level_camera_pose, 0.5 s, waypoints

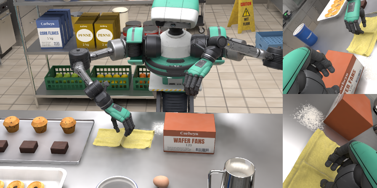R -108 826 1190, -2 100 0, 98 2 -19, 26, tips 15 27 124, 21 67 125, 4 67 125, -13 68 122, -27 70 109. L 185 675 1242, -11 99 -9, 73 14 67, 26, tips 15 -26 124, 21 -67 125, 4 -68 125, -13 -68 122, -27 -70 109. Camera 872, -2 48 88, 100 4 0
R473707547498600500598502481026t500500500i500500500m500500500r500500500l500500500 L546669561489599491573514567026t500500500i500500500m500500500r500500500l500500500

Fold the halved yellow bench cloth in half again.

R473714548498600500598502481026r500501499 Lr500501500
